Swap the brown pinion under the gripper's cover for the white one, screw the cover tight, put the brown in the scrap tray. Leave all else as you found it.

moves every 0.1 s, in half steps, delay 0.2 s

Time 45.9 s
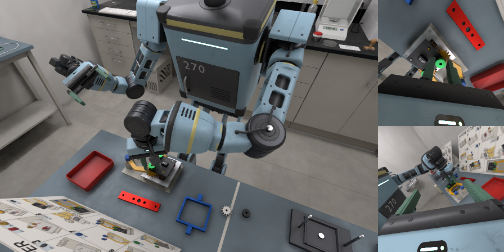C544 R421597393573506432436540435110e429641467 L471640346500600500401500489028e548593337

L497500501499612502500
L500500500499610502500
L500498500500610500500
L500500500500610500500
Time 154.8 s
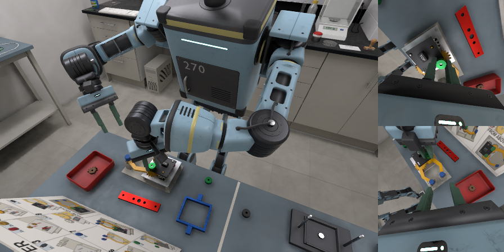C544 R438617367540579454425500434042e393599462 L471640345500600500402500480022e548588335

L500500500500610500500
L500500500500610500500
L500500500500612500500
L500500500500612500500
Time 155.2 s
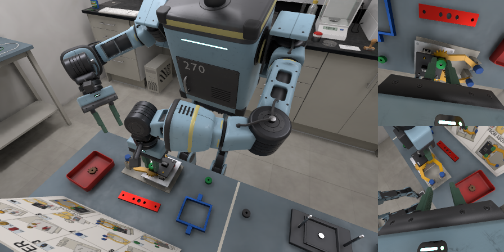C544 R438617367540579454425500434042e393599462 L471640345500600500419500559022e548585335

L500500500498610499500
L500500500497610501500
L500500500500610500500
L500500500500610500500
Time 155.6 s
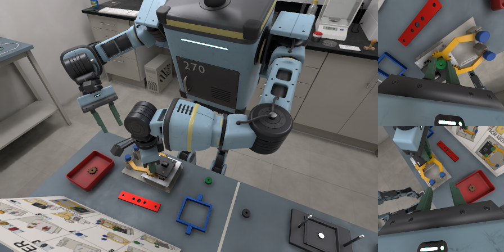C544 R438617367540579454425500434042e393599462 L471641345500600500490500599022e548583334

L500500500500612500500
L500500500500610500500
L500500500500610500500
L500500500500610500500
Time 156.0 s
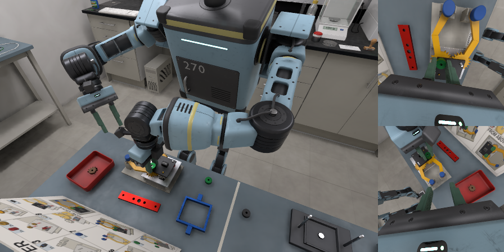C544 R438617367540579454425500434042e393599462 L471641346500600500567500574022e548581334

L500500500500610500500
L500500500498612499500
L500500500500612500500
L500500500500610500500
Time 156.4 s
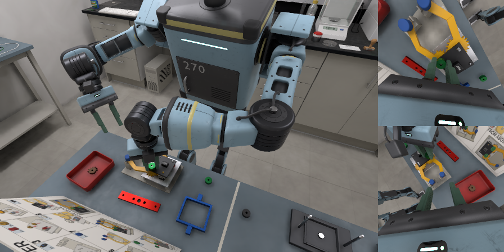C544 R438617367540579454425500434042e393599462 L471641346500600500600500500022e547579334

L500500500500610500500
L500500500500610500500
L500500500500610500500
L500500500500610500500
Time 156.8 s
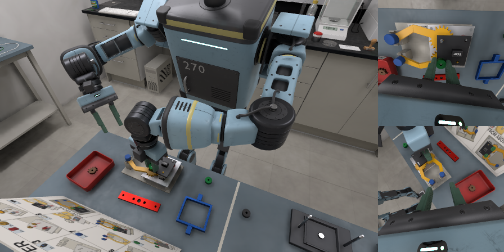C544 R438617367540579454425500434042e393599462 L471641346500600500567500426022e547578334

L500500500499602502510
L500500500499564502506
L500500500500524500500
hold
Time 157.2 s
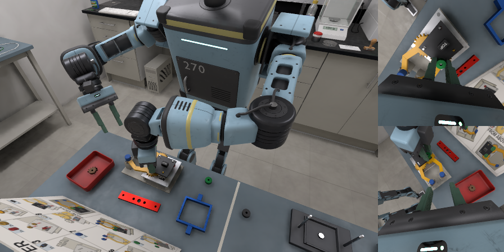C544 R438617367540579454425500434042e393599462 L471641346500600500504500400024e547577334

L500500500500492500500
L500500500500452500500
L500500500500412500500
L500500500500394500500
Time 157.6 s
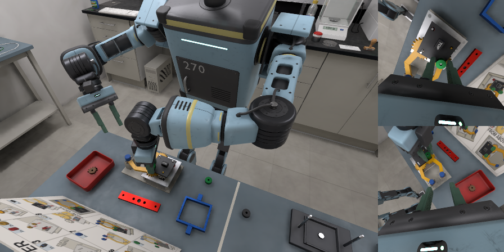C544 R438617367540579454425500434042e393599462 L471641345500600500499500400028e547577334

L500500500500390500500e500498500
L500500500500388500500
L500498500500388500500
L500500500502390501500
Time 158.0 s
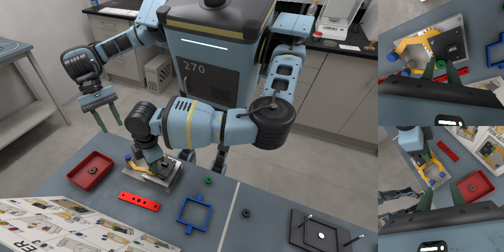C544 R438617367540579454425500434042e393599462 L471641345500600500571500430028e547577334

L498500499502390501500
L500500500500390500500
L500500500500388500500
L500500500500388500500
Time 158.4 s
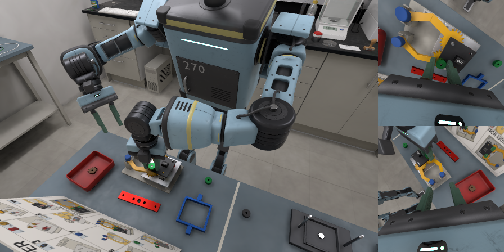C544 R438617367540579454425500434042e393599462 L471641345500600500600500505028e547579334

L501500498500390500500
L500500500500392500500
L500500500500390500500
L500500500500390500500
